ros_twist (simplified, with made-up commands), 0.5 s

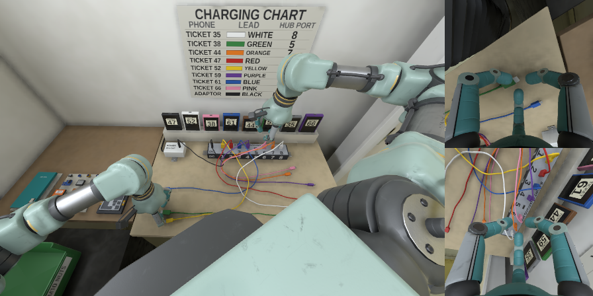R 367 -407 167, 17 1 -98, 77 -62 13, 25, tips 0 -21 146, 18 10 146, -18 10 146. L 380 21 15, 0 0 -100, 56 83 0, 26, tips 0 21 133, 18 -10 133, -18 -11 132. Base. Head -33 50. Camera 90 -44 598, 54 -35 -77, -54 -84 0

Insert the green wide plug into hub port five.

right_twist: {linear: {x: 0.076, y: 0.223, z: 0.023}, angular: {x: 0.14, y: -0.40, z: 0.88}}
right_gripper: {position: 0.025}
right_thumb: {thumb_x: 0.000, thumb_y: 0.000, thumb_z: 0.000}
right_index: {index_x: 0.000, index_y: 0.000, index_z: 0.000}
right_middle: {middle_x: 0.000, middle_y: 0.000, middle_z: 0.000}
left_twist: {linear: {x: -0.008, y: -0.012, z: -0.021}, angular: {x: 0.00, y: 0.00, z: 0.00}}
left_gripper: {position: 0.025}
left_thumb: {thumb_x: 0.000, thumb_y: 0.000, thumb_z: 0.000}
left_index: {index_x: 0.000, index_y: 0.000, index_z: 0.000}
left_middle: {middle_x: 0.000, middle_y: 0.000, middle_z: 0.000}
cmd_vel: {linear: {x: 0.000, y: 0.000}, angular: {z: 0.000}}
head: {pan: 0.00, tilt: 0.00}
